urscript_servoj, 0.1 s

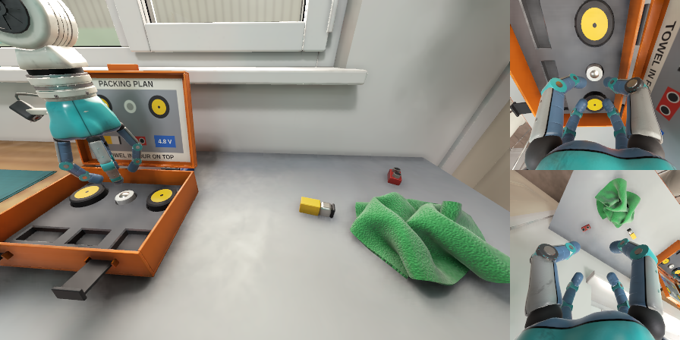R joints 99 52 -57 72 98 -115 -45, 524 -245 388, 0 0 -100, 0 100 0, 59, tips 0 -36 123, 36 0 123, 0 36 123, -36 0 123. L joints 44 75 -48 126 -103 87 112, 362 324 89, 2 -1 -100, 60 80 1, 38, tips 0 25 123, 25 0 123, 0 -26 123, -25 0 124. Torso joints 388. Base. Head 12 33. Camera 164 19 259, 82 18 -54, 21 -98 0
servoj([1.7258, 0.9009, -0.9878, 1.2504, 1.7093, -2.0147, -0.7852]) # right
rq_move(135) # right
set_thumb([0.000, -0.036, 0.123]) # right
set_index([0.036, 0.000, 0.123]) # right
set_middle([0.000, 0.036, 0.123]) # right
set_ring([-0.036, 0.000, 0.123]) # right
servoj([0.7631, 1.3019, -0.8445, 2.2057, -1.7906, 1.5126, 1.9631]) # left
rq_move(179) # left
set_thumb([0.000, 0.025, 0.123]) # left
set_index([0.025, 0.000, 0.123]) # left
set_middle([0.000, -0.026, 0.123]) # left
set_ring([-0.025, 0.000, 0.124]) # left
set_torso([0.388])
set_base([0.000, 0.000, 0.0000])
set_head([0.2161, 0.5755])

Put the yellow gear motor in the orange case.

servoj([1.7263, 0.9007, -0.9879, 1.2479, 1.7089, -2.0150, -0.7872]) # right
rq_move(134) # right
set_thumb([0.000, -0.037, 0.123]) # right
set_index([0.037, 0.000, 0.124]) # right
set_middle([0.000, 0.037, 0.124]) # right
set_ring([-0.037, 0.000, 0.124]) # right
servoj([0.8890, 1.1808, -0.8824, 2.2071, -1.7727, 1.6140, 2.0529]) # left
rq_move(151) # left
set_thumb([0.000, 0.032, 0.123]) # left
set_index([0.032, 0.000, 0.124]) # left
set_middle([0.000, -0.032, 0.123]) # left
set_ring([-0.033, 0.000, 0.124]) # left
